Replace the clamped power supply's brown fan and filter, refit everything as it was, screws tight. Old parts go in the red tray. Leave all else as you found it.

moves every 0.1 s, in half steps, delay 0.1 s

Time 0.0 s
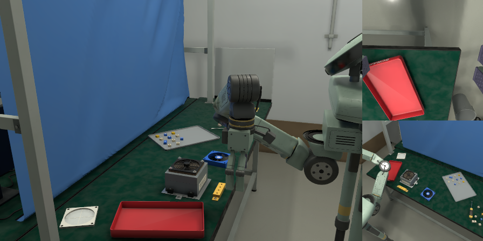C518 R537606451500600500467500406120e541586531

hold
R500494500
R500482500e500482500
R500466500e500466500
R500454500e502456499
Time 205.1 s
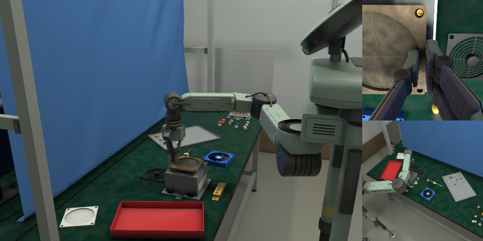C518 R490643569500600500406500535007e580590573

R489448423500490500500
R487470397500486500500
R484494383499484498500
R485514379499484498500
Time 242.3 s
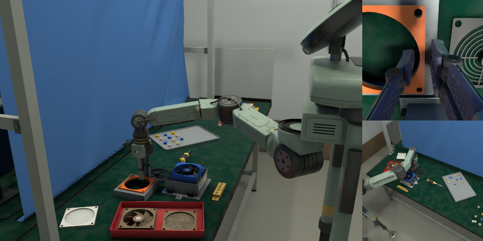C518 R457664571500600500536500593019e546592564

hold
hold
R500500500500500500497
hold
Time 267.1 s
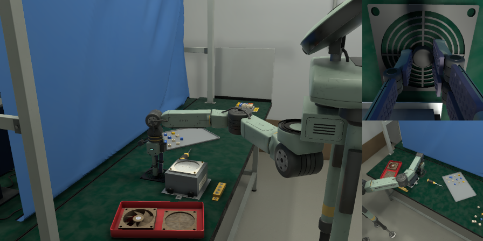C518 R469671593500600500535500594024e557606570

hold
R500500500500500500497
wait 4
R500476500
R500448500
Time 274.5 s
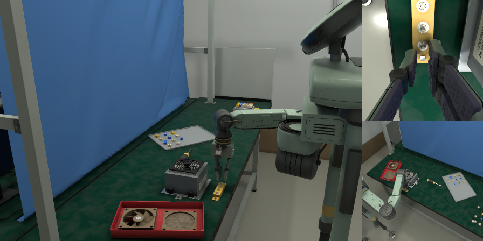C518 R540664563500600500406500535012e630606565

R500520500
R500518500
R500512500
hold
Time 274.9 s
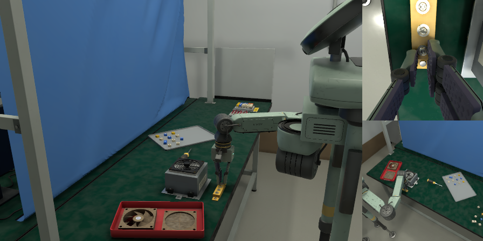C518 R540668563500600500406500535012e630607565

hold
R500502500500500500496
hold
hold
R500502500500500500497
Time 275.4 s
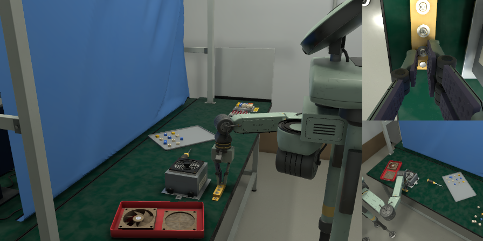C518 R540668563500600500406500535008e630608565

hold
hold
hold
hold
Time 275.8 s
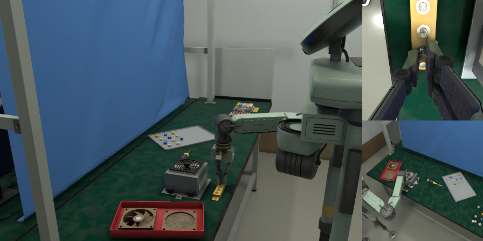C518 R540668563500600500406500535008e630608565

R500492500
R500478500
R498460501
R495442504
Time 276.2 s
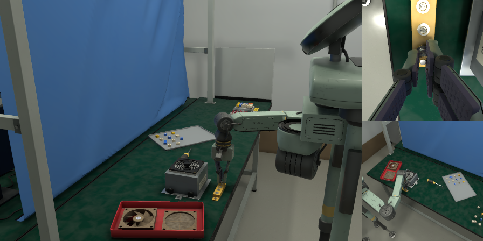C518 R540664563500600500406500535007e630605565

R484420509
R472404516
R457402523
R445406531
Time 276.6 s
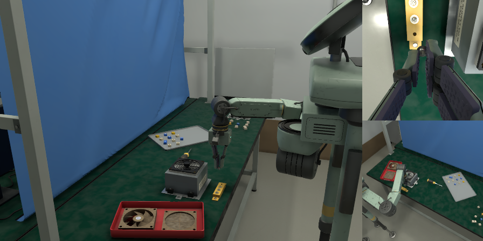C518 R534644567500600500406500535007e624595567

R434434537
R431464540
R450502527
R475526515
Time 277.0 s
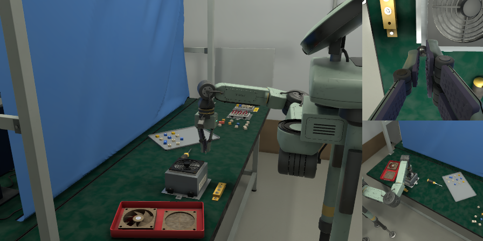C518 R521636574500600499406500535007e610590570

R493526504
hold
R500502500
hold
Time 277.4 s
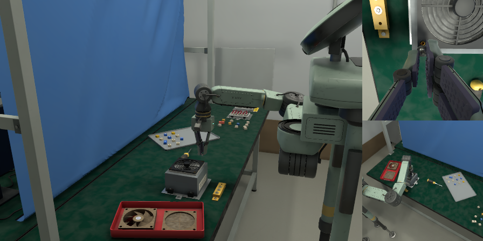C518 R520639574500600500406500535007e610591571

R500504500
R500512500
R500520500
R500524500
R500524500
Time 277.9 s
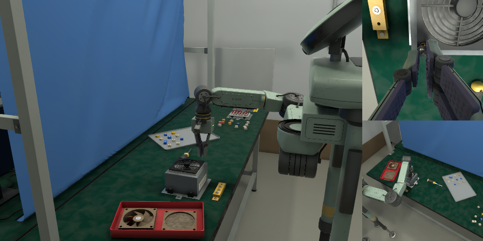C518 R520642574500600500406500535007e610593571

R500514500
hold
R500500500
hold
hold
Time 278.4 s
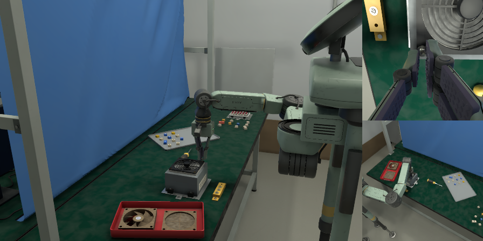C518 R520644574500600500406500535007e610594571

R501502502
R501504502
R501506502
R500508500
R500508500
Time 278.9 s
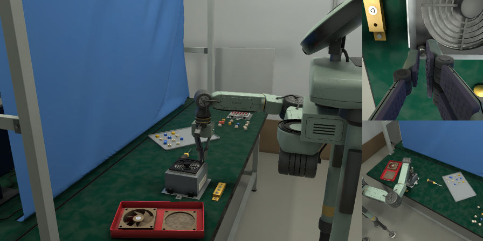C518 R520645575500600500406500535007e610595571

R500508500
hold
R500500500
hold
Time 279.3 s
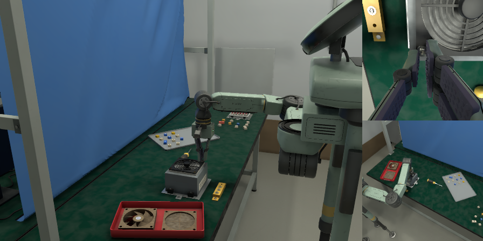C518 R520646575500600500406500535008e610595571

hold
hold
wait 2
R500500500500500500504
hold
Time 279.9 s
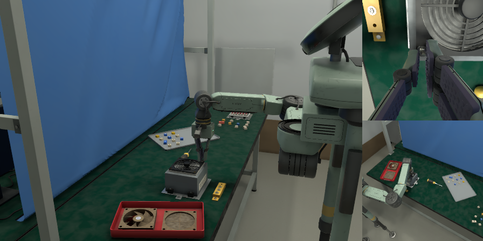C518 R520646575500600500406500535009e610595571

hold
hold
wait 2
R502476499
R508452493
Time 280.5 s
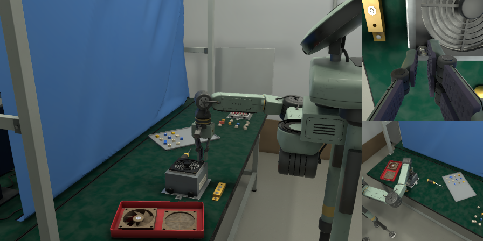C518 R520644574500600500406500535012e610594571

R530450471502502499500
R552474447
R560522440
R559570442
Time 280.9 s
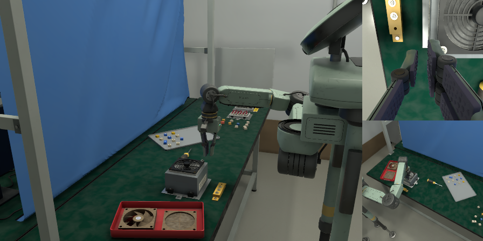C518 R530640565500600501407499536012e619591568

R546598455
R532602468
R519586481
R508558491
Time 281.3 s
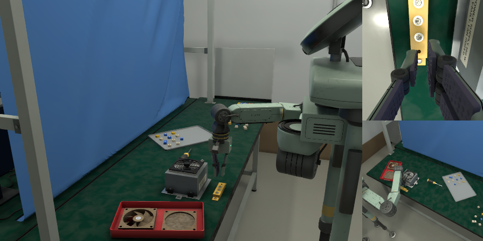C518 R537660558500600500407500536012e627602566

R503530497
hold
hold
hold
hold
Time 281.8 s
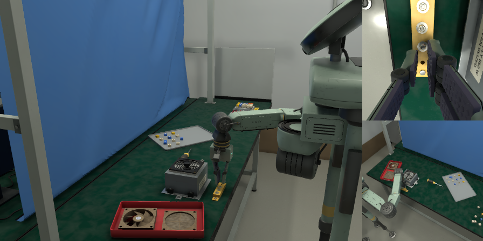C518 R538664558500600500407500536012e627603566

R500510500
R500518500
R500522500
R501518502
hold
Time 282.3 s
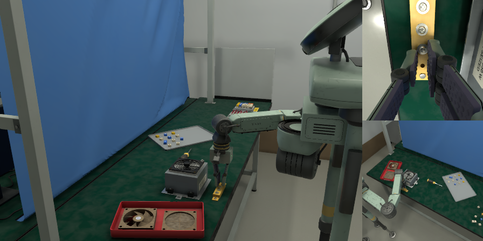C518 R538668558500600500407500536012e627605566

R500502500
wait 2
R500502500500500500494
R500502500500500500494
R500502500500500500494
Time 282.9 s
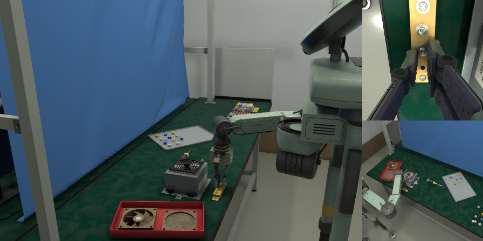C518 R538668558500600500407500536011e628605566

hold
hold
hold
hold
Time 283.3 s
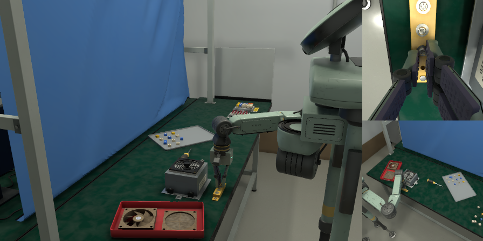C518 R538668558500600500407500536008e628605566

hold
R500490500
R498476501
R496454499
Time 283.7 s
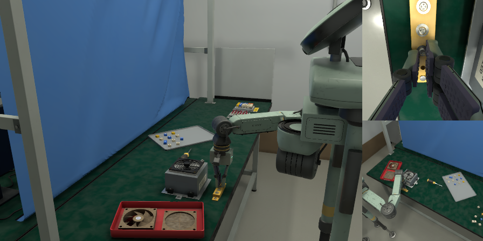C518 R538667558500600500407500536007e628604566

R491436497
R477414493
R459400491
R440400484
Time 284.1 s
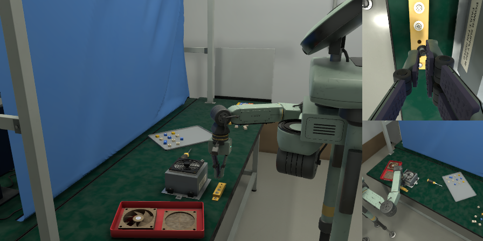C518 R534651557500600501407500536007e622595567

R426408480
R414438476
R410470475
R435508484
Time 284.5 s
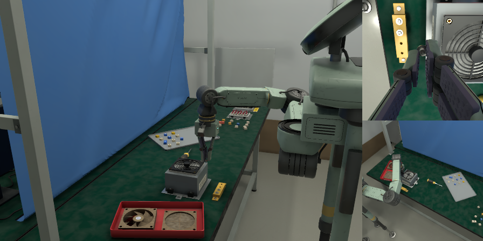C518 R518635552500600500407500536007e602585571

R470532493
R491526499
R499512498
hold
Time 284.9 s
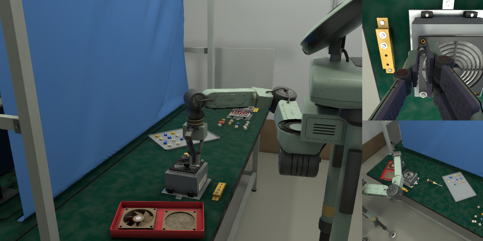C518 R511639551500600500407500536007e598587572

R500500500
hold
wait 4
R498510501
R498520501
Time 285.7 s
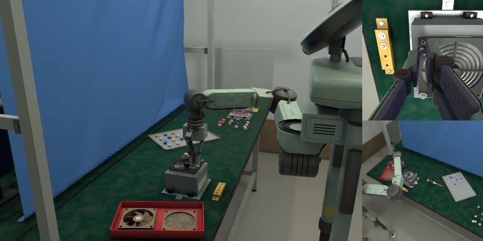C518 R511640551500600500407500536007e598587572

R500526500
R500524500
R500514500500498500500
hold
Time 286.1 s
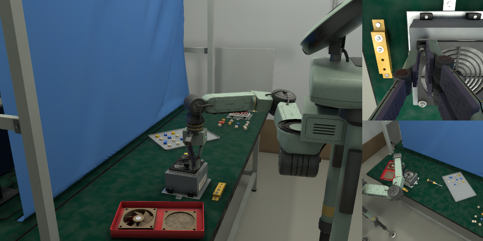C518 R511644551500600500406500535007e598589573

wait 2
R502502499
R502504499
R501506502
R501508502
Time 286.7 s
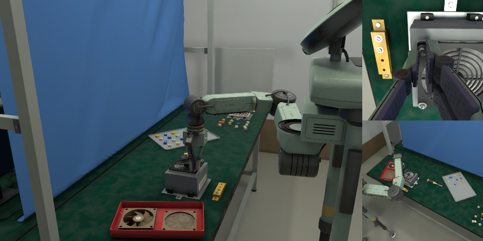C518 R511645551500600500406500535007e599590573

R500508500
R500508500
hold
R500500500
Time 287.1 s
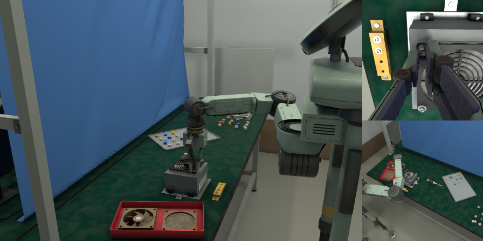C518 R511646551500600500406500535007e599590573

hold
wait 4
R500500500500500500505
hold
hold
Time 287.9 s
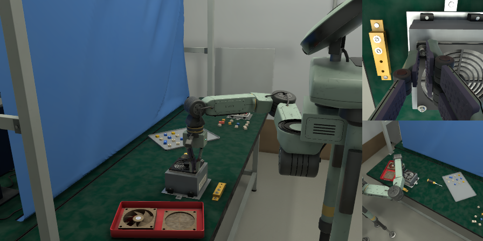C518 R511646551500600500406500535012e599590573

hold
hold
hold
R502476499
R511452501
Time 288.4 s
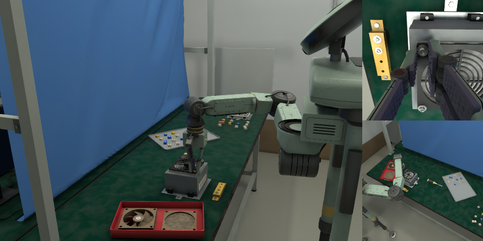C518 R511644551500600500406500535013e599590573

R542450501
R575472503
R586522505
R580572505
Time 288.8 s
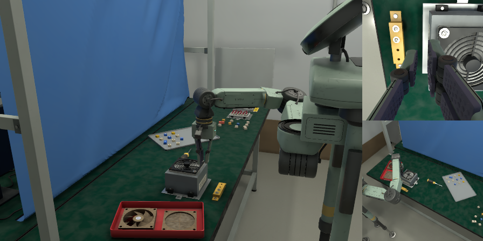C518 R524639551499600501406499535013e612589570

R564600502
R544600500
R527586499499500498500
R511558501
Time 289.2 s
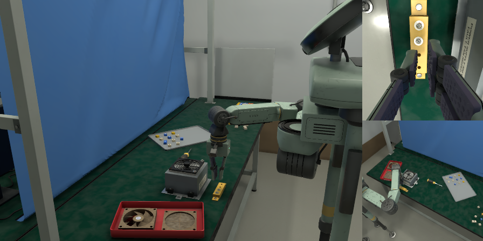C518 R535660552500600500406500535013e624600567

R503528501
R502508499
hold
R500500500
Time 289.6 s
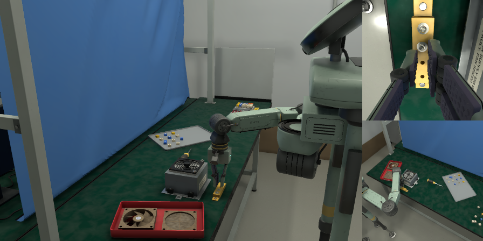C518 R535664551500600500406500535013e624602567

hold
R500510500
R502518499
R502520499
R502516499
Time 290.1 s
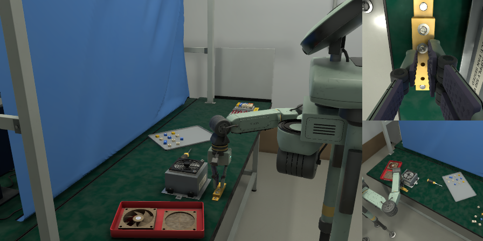C518 R535666552500600500406500535013e624603567

R500510500
hold
hold
hold
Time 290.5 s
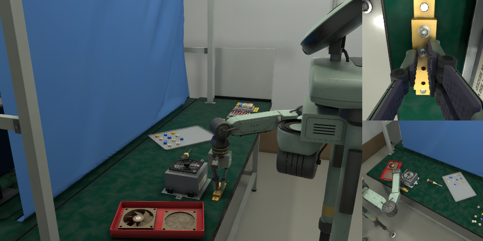C518 R536668551500600500406500535012e624604567

hold
R500502500500502500494
hold
R500502500500500500496
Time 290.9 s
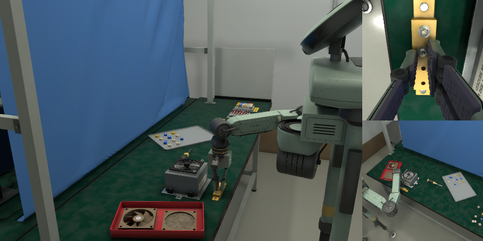C518 R536668551500600500407500536009e624604567

hold
hold
R500500500500500500497
hold
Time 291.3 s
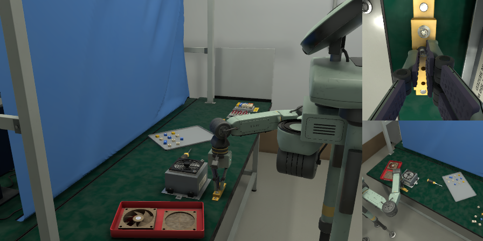C518 R536668551500600500407500536008e624604567

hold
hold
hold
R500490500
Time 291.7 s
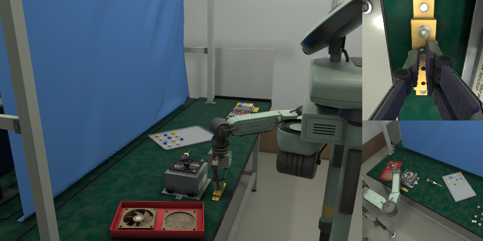C518 R536668551500600500407500536007e624604567

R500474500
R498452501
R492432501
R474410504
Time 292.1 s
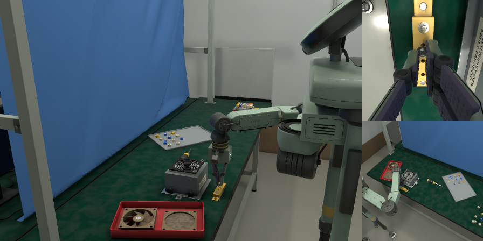C518 R535658552500600500407500536008e624599567

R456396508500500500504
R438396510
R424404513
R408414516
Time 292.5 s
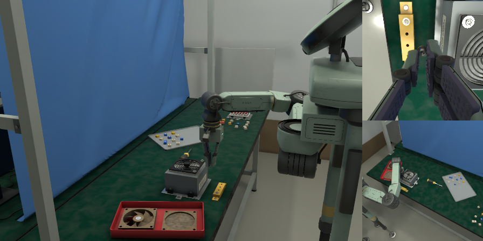C518 R523636554500600500407500536008e611587570

R398430517
R390454518
R384480518
R396524518501500502500
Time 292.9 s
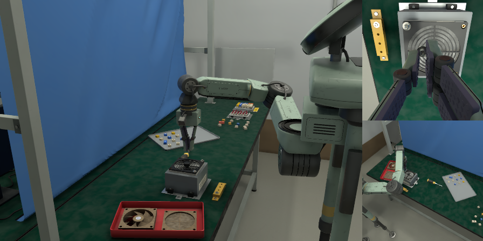C518 R500626557501600499407501536007e587580571

R415558516
R448568509
R476558504
R494534502
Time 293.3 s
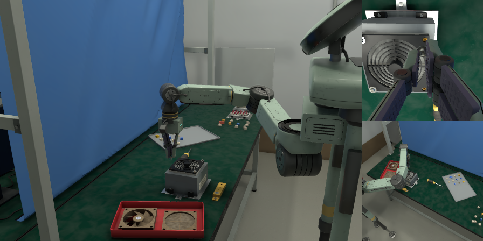C518 R487637559500600500407500535007e576586572

hold
hold
hold
R500512500
R500522500
